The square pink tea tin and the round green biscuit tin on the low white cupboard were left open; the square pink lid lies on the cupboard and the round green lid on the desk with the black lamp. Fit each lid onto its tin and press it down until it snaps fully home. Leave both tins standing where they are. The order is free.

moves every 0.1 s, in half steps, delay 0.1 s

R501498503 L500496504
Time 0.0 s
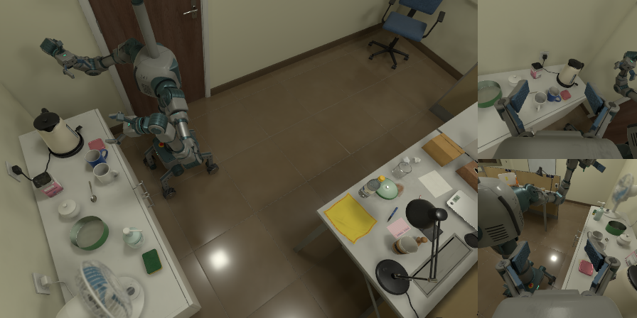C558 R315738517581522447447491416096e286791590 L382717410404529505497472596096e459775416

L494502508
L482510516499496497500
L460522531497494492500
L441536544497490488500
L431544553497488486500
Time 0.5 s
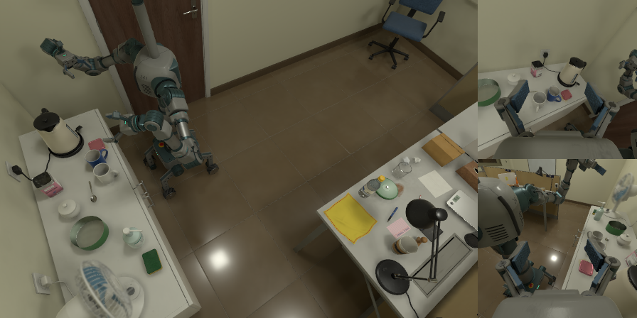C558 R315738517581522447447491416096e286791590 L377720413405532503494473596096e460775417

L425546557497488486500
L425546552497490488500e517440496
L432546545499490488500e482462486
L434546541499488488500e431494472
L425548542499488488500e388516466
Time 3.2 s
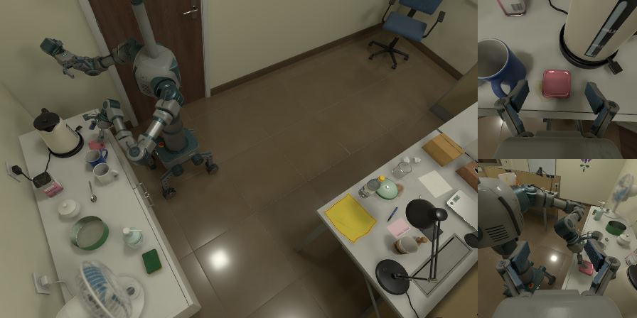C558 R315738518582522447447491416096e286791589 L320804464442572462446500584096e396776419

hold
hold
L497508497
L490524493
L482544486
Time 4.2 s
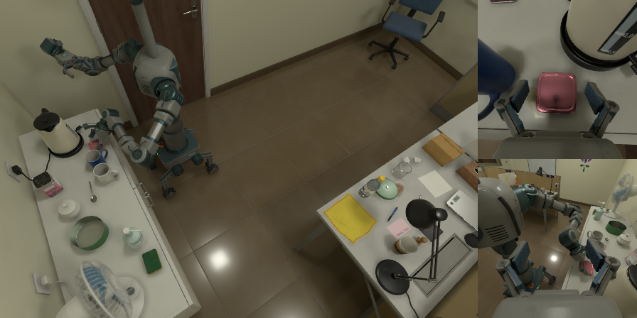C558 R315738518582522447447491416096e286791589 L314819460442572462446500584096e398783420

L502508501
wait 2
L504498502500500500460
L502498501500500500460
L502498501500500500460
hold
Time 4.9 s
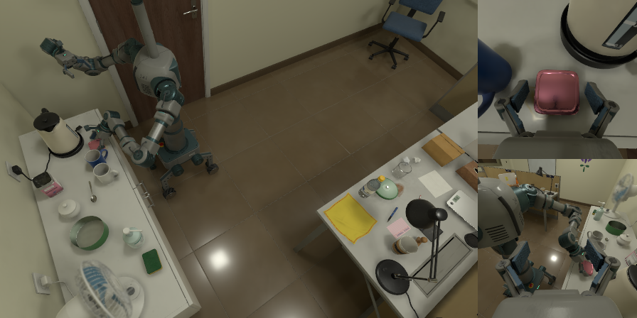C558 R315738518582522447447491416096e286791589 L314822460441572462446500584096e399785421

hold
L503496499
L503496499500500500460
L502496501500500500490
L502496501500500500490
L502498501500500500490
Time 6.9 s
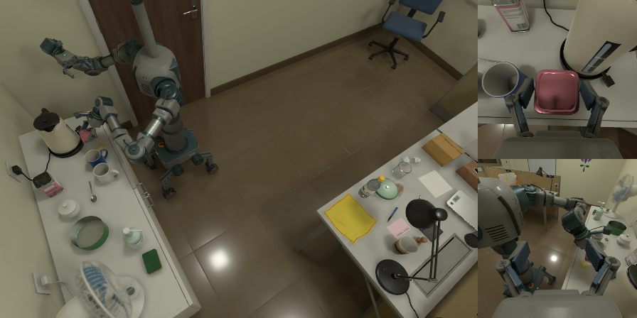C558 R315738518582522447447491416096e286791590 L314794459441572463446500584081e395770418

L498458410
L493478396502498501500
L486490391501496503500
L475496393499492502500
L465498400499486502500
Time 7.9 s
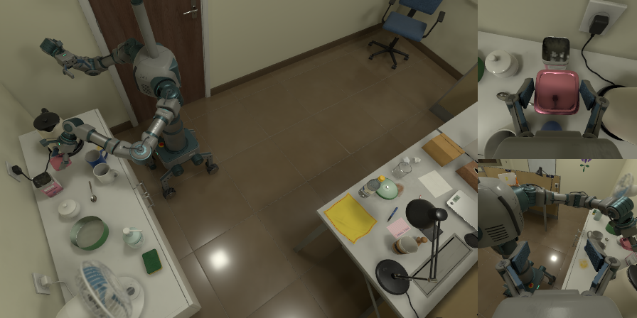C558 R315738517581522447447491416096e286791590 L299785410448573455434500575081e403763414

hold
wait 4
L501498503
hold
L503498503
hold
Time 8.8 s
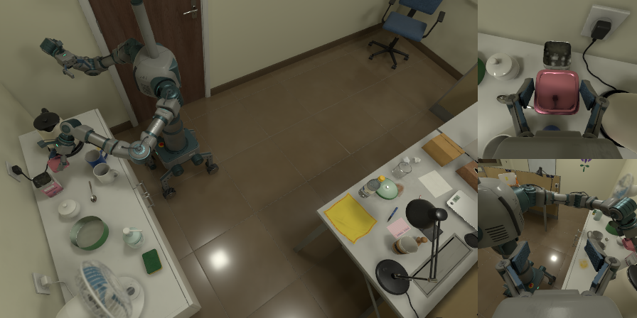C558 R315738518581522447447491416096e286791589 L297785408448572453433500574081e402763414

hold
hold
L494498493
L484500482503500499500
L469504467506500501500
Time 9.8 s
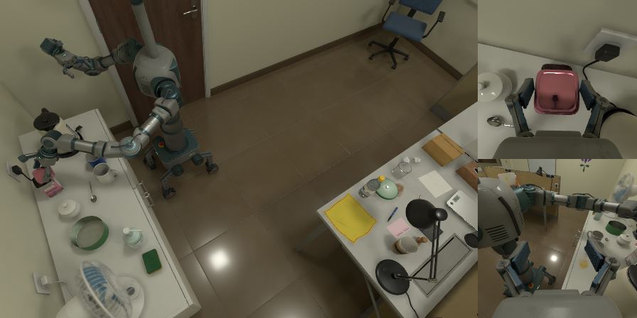C558 R315738517581522447447491416096e286791589 L282788393449577462434493575081e390762419

L482518481
L498516495
L503510503
L503502508
L503498512
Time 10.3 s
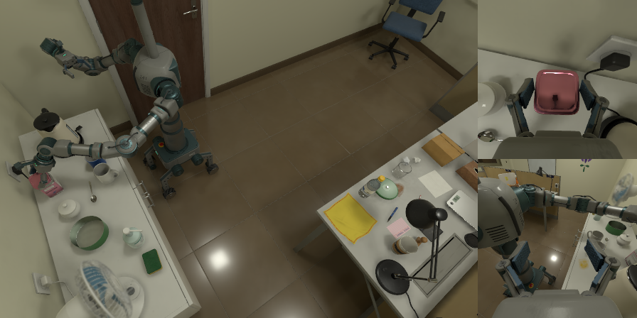C558 R315738518581522447447491416096e286791590 L278793389448577463434492575081e385763422

L504498511
L503500508496500500500
L502502505491500500500
L503504503487500501500
L502504501487500501500
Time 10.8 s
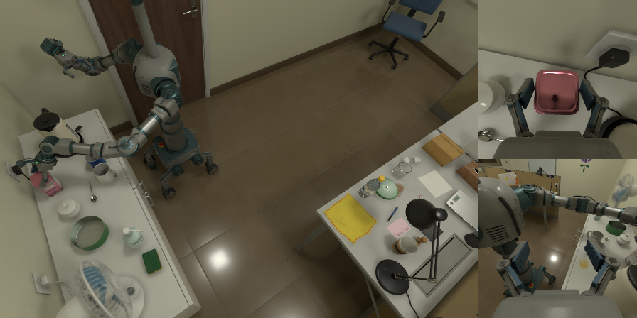C558 R315738518582522447447491416096e286791590 L278794391448575460434495575081e386764422

L503508499491500500500
L503510499493500501500
L503508499
L503502499
hold
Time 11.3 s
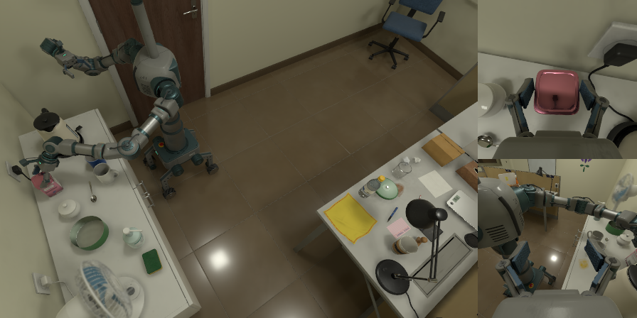C558 R315738518582522447447491416096e286791590 L278797391447572454434500575081e387766421

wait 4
L504494500
hold
hold
L502498501
hold
L502502501
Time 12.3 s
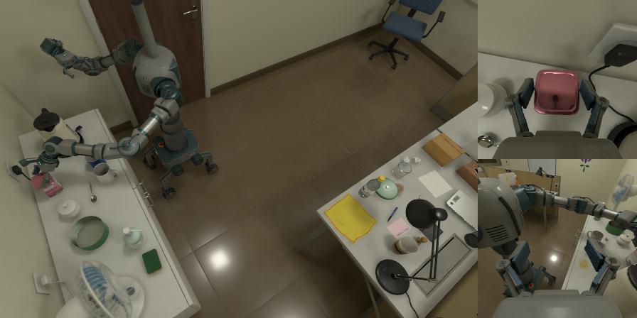C558 R315738518582522447447491416096e286791589 L278797390448572454434500575081e387766421

L504508502
L504514502
L502522501
L503524499
L503522499
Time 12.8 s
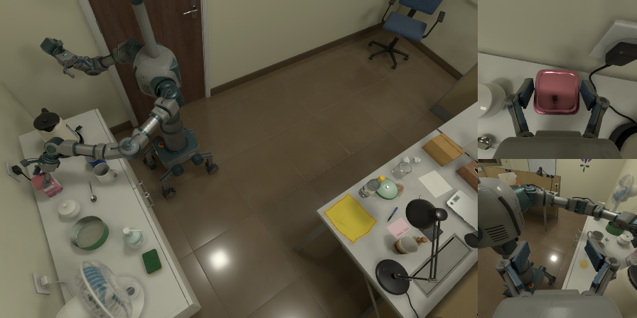C558 R315738518581522446447491416096e286791589 L278798391447571454434500575081e387767421

L503514499
hold
hold
L503504499
L503498499
L503490499
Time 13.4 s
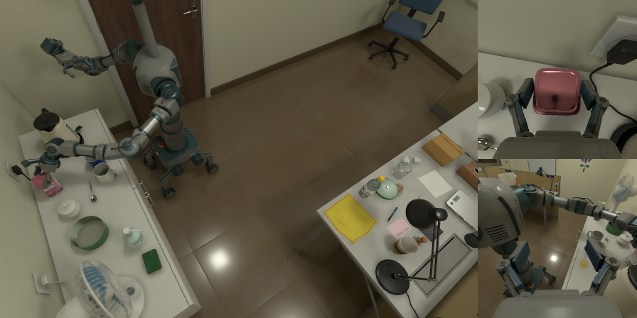C558 R315738518581522447447491416096e286791589 L278799391447571454435500576081e387767421

L503484499
L502482501
hold
hold
hold
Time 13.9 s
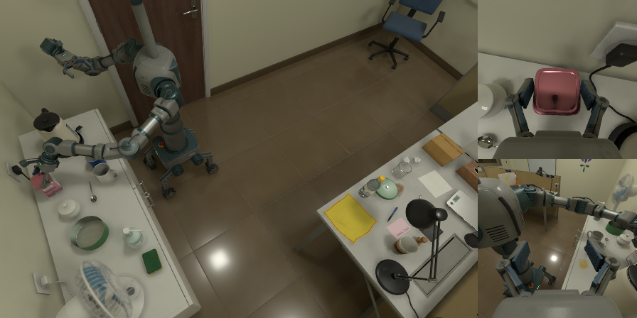C558 R315738517582522447447491416096e286791589 L278797390448572454434500575081e387766421

L504502502
L503508503500500500515
hold
L504498502
hold
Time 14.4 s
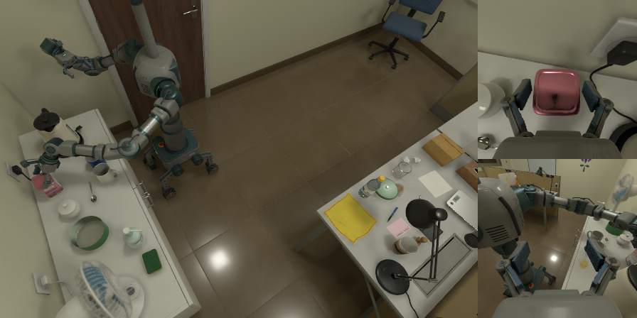C558 R315738518582522447447491416096e286791590 L278799390448572454434500575094e387767421

L502496501
L502480501
L503462503
L515438506
L528422510500502500500
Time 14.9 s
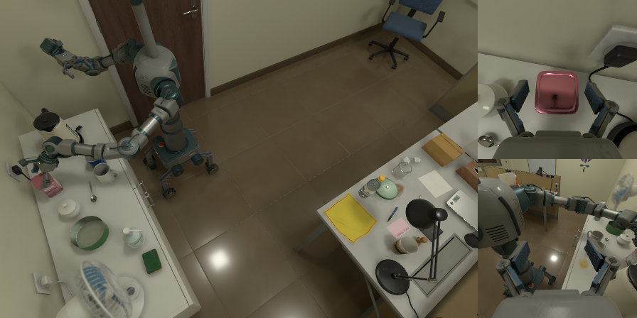C558 R315738518582522447447491416096e286791590 L278795390448572454434500575096e387765421

L553424519499504502500
L578436527499506502500
L589442530500508500500
L591442531500508500500e575480474
L591444531500508500500e575476478
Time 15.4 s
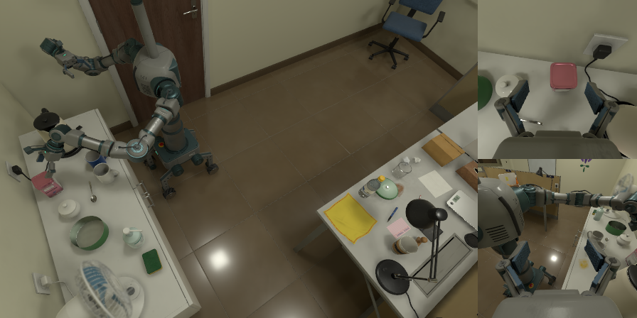C558 R315738518582522447447491416096e286791590 L294777396445571456438500578096e402760414

L591446531500510500500
L590446533500510500500
L590446533500508500500
L589446532500508500500
L582448532501508498500
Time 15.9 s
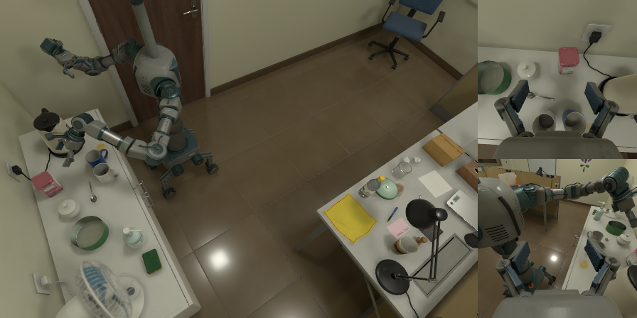C558 R315738517582522447447491416096e286791590 L319762404440569460444500583096e424754409

L561460525501506498500
L541474516
L520488509
hold
hold
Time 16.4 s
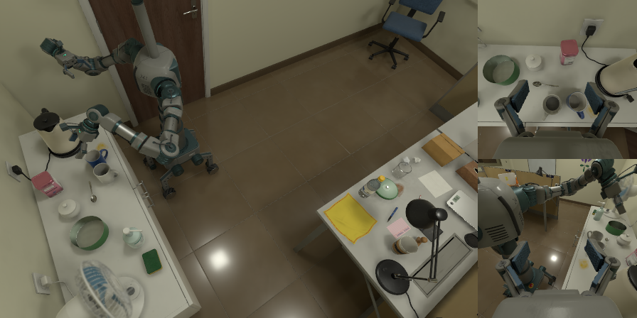C558 R315738517581522447447491416096e286791590 L333753408438569462448500585096e435751409

L501496503
hold
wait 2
L498496504
hold
hold
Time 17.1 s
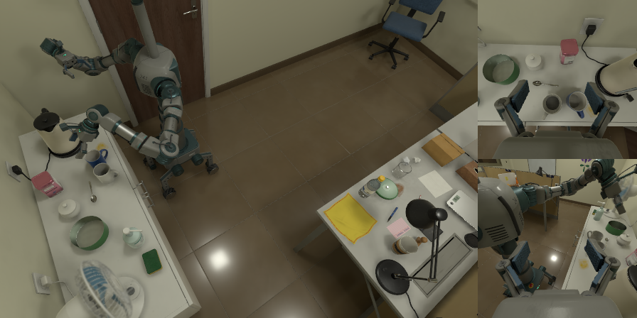C558 R315738517581522447447491416096e286791589 L333753408439570462448500585096e435751409

hold
B498502502
B491508508
L505496502 B482517517
B473526526
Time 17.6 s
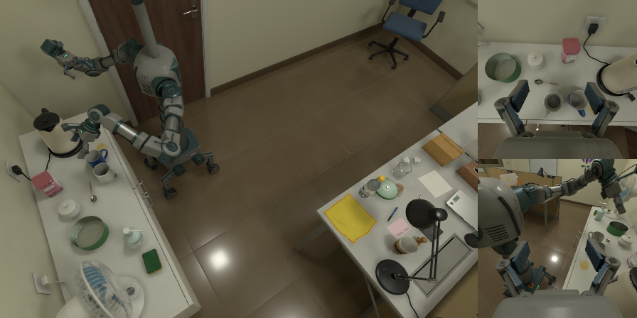C558 R317738516583522448449491415096e287791588 L337753408440570461446501584096e438751409

B465533533
B459538538
B456540542
B454540544
B454539543
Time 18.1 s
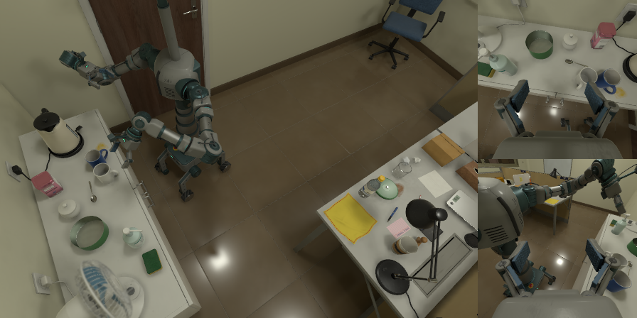C558 R354738500589523460461491408096e310791569 L389754396446570453435500576096e484751412

B457537540
B463533535
B470527529
B478521522
B487512513
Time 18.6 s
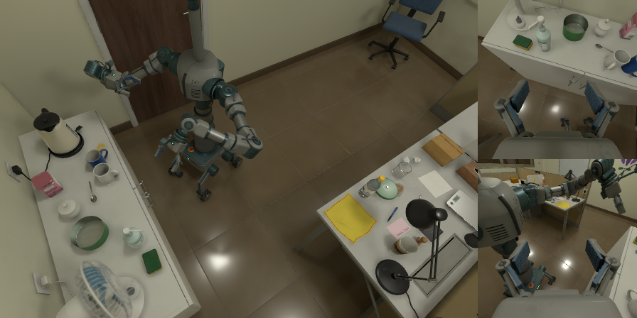C558 R386738493593523472473491404096e336791555 L434753393451569447426500567096e529751422

B496505505
B502504505
B505507512
B506512519
B508517526
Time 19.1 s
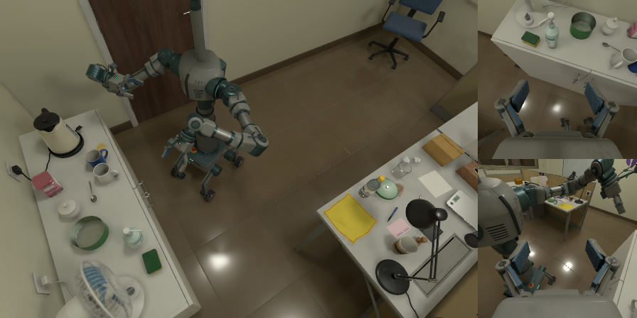C558 R390738490594522475477491403096e341791549 L442753393454570445423501564096e539751424

B510522534
B512526541
B514529547
B515532552
B516535558
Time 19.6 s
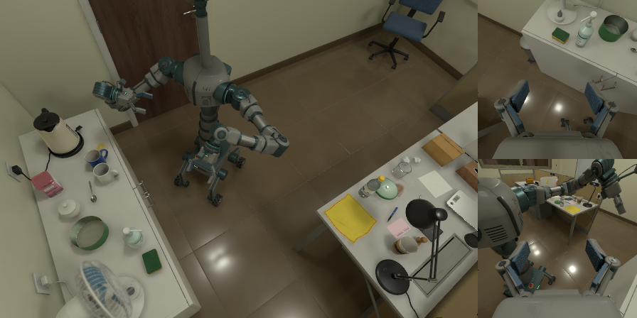C558 R410738465597522491493491401096e349791518 L476753377464570438414500551096e564751424

B518538563
B519541568
B520544572
B520546575
B521548578
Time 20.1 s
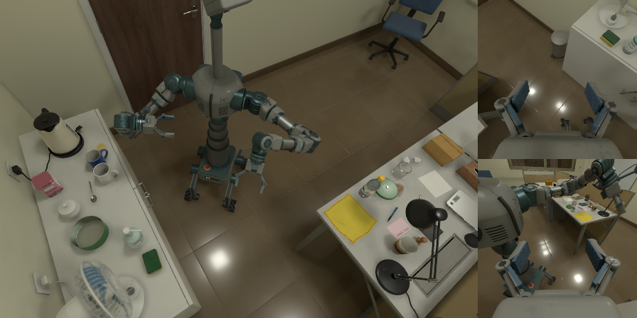C558 R445738432596522516518491402096e372791470 L532753364481570431404500527096e604751432

B522550580
B522551581
B522552583
B522551583
B522551582
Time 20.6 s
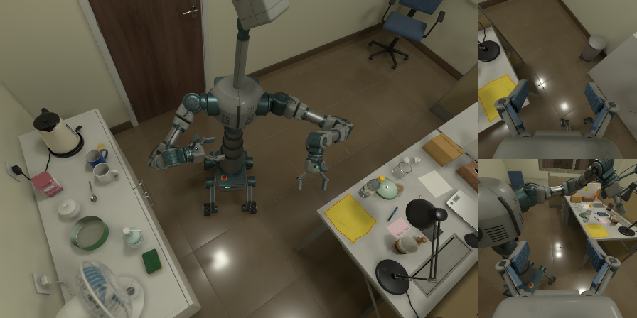C558 R499738406587522545548491413096e417791421 L603753368503570428400500496096e649751454

B521550581
B521549580
B521547577
B520546574
B519544570
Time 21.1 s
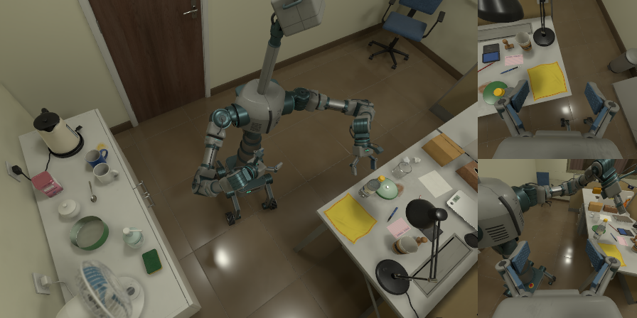C558 R551738399571522567570491429096e474791387 L661753390522570432405500469096e685751490

B518541566
B517537561
B516534556
B514531550
B513527544
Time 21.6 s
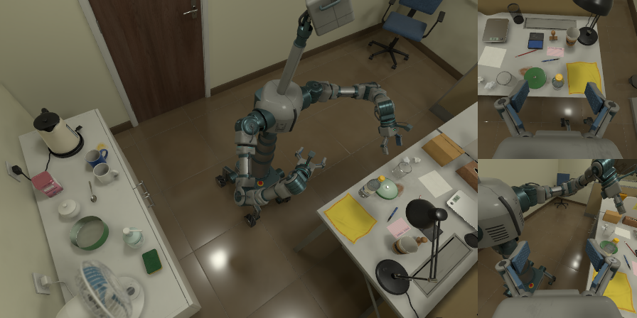C558 R599738404552523582585491448096e526791374 L707754423538570439415500447096e705751525

B511523538
B509519531
B507514524
B505510517
B503506510
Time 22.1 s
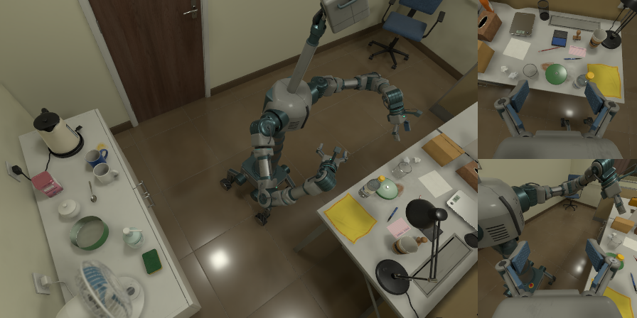C558 R623738412541523588591491460096e555791372 L728753446546570445423500436096e713751546

hold
hold
hold
hold
hold
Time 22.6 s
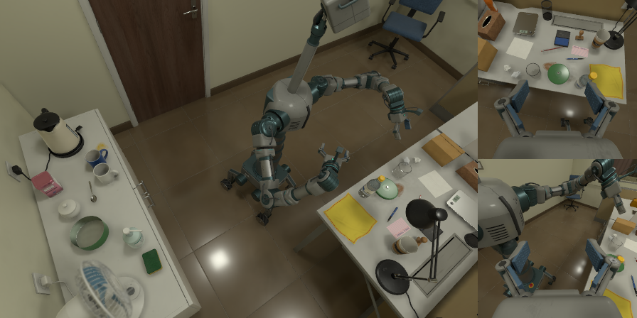C558 R625738413539522589592491462096e559791372 L730753448547570446424500434096e714751548

hold
L504508495500500500497
L510520482500502500490
L521540468
L530558456500504500490
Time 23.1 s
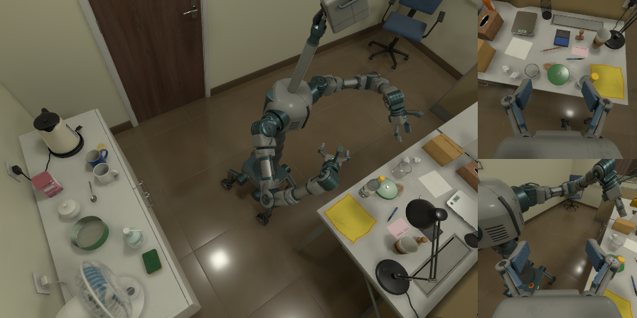C558 R626738413539522589592491462096e559791372 L732757446547570445424500435086e714752548

L532572453500506500500
L531578455500504500490
L528580460500504500500
L525584463500504500492
L523586468500504500500
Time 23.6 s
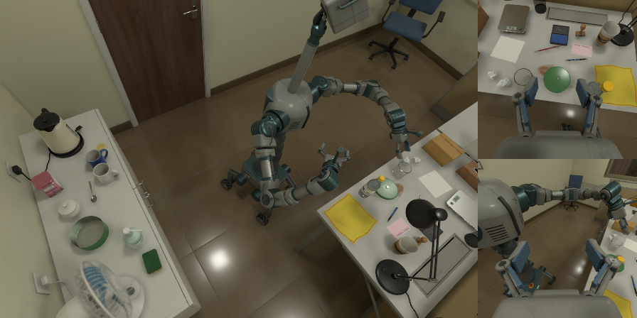C558 R626738413539522589592491462096e559791372 L740776434544571444421500438069e714761541

L521588472500504500492e498532480
L519590476500504500500e497532481
L514592478500504500492e495536481
L511596481
L511594485500502500493
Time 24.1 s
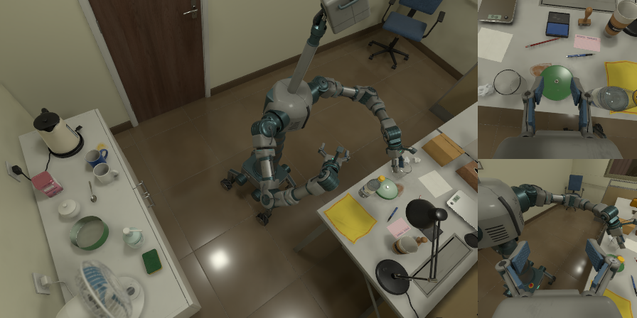C558 R626738413539522589592491462096e559791372 L746802426541572444419500441049e714770536

L508592486
L507584490
L503562493
L502538496
L498516499
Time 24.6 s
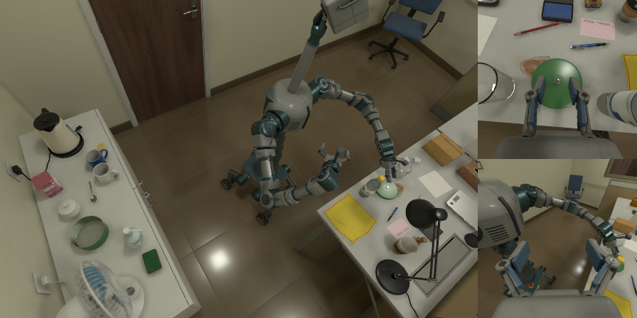C558 R626738413539522589592491462096e559791372 L749827423540572443419499442042e711780532

hold
L499496502501502498500
hold
L497496501500500500500
L497498501
L502506496
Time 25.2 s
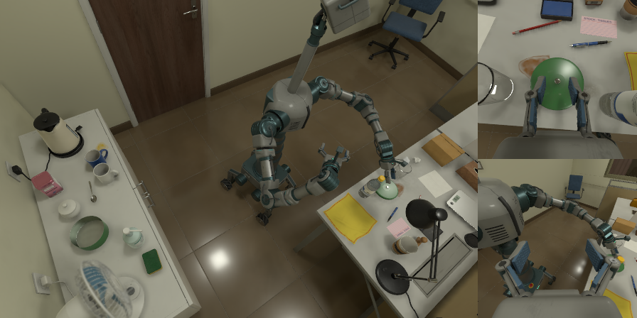C558 R626738413539522589592491462096e559791372 L749828422540572443418500443042e711781532

L505518489
L511536481
L515550476
L510546482e493516466
L503536493
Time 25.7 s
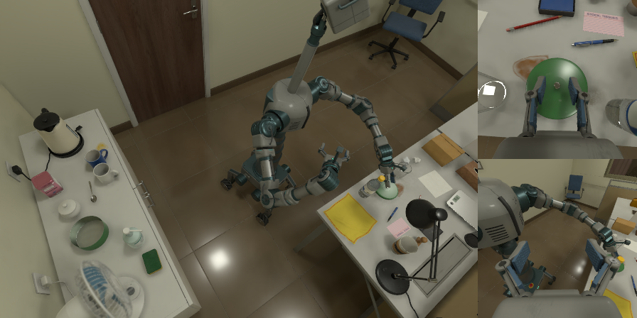C558 R626738413539522589592491462096e559791372 L751836418540572443418500443042e709785526

L500524500
L497518503
L497508501
hold
L497498501500500500497
